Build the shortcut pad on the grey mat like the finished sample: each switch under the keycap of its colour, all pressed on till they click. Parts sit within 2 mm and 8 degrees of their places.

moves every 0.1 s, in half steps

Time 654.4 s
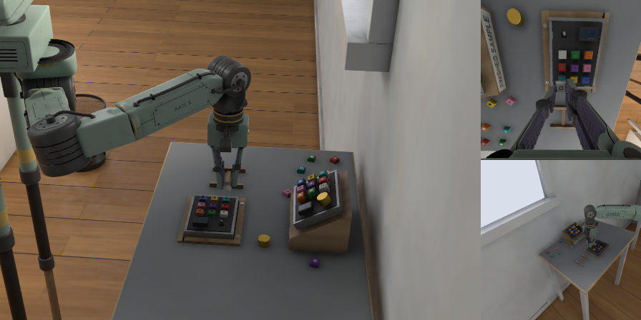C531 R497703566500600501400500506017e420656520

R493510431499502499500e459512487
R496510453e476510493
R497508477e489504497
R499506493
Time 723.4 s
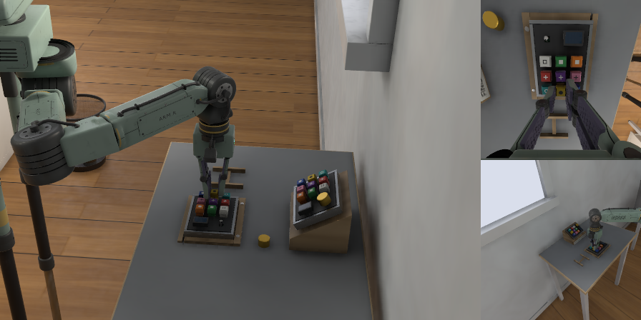C531 R490708566500600500400500507017e414659518

R500500500500500500505
hold
hold
hold
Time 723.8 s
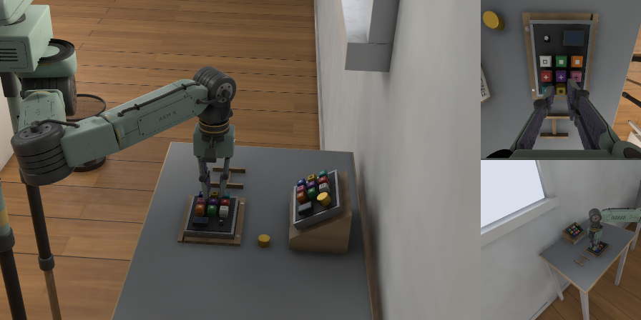C531 R490708566500600500400500507022e414659518

R500496508
R500492514500500500487
R501492513
hold
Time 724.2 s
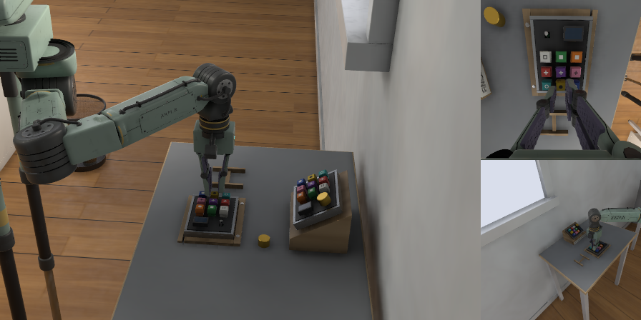C531 R490707568500600500400500507012e415658518

R500504500
R500512500
R500518500
R500516500
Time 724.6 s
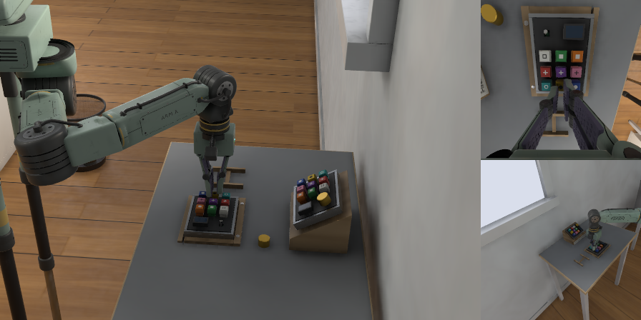C531 R490709568500600500400500507008e415659518

R500508500
R500500500
R500498500
hold
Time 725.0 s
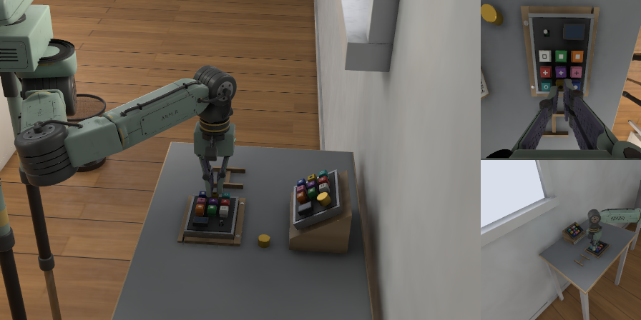C531 R490709568500600500400500507008e416659518

hold
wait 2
R500488500
R503478497
R516476482
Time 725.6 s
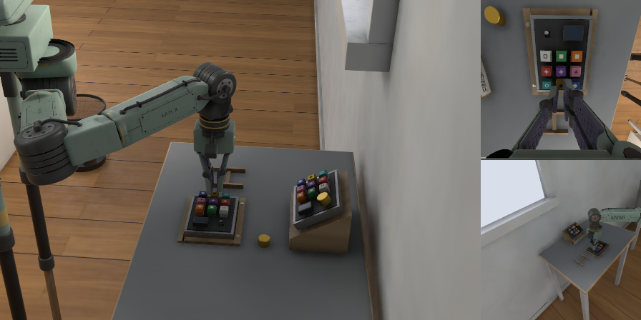C531 R490706568500600500400500507008e416658518

R530484462500500500527e507488504
R548492438
R560498424
R568504415
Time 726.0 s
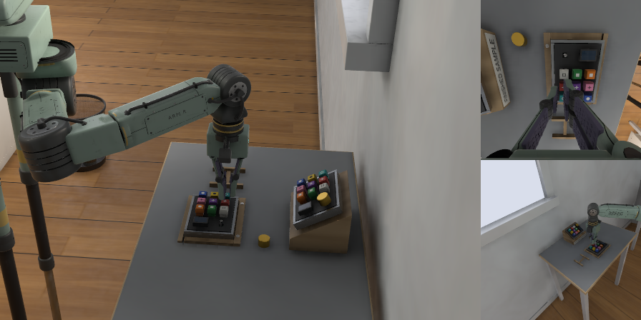C531 R499704557500600500400500507008e418658519

R570508414e531502509
R565514418e535504510
R561518423e537504511
R546520441
